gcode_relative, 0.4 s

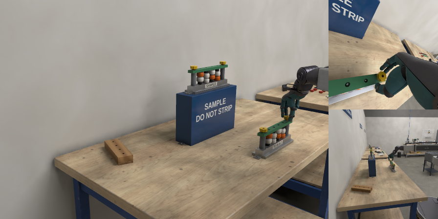R 705 -290 120, -1 0 -100, 86 -51 -1, 39, tips 15 21 122, 24 75 123, 6 74 123, -9 31 78, -18 33 70. Base. Camera -78 921 526, 79 -55 -27, -58 -82 0

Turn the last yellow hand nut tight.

G91 G1 X-0.7 Y-0.1 Z-0.2 A0.1 B0.3 C42.2 S38.7
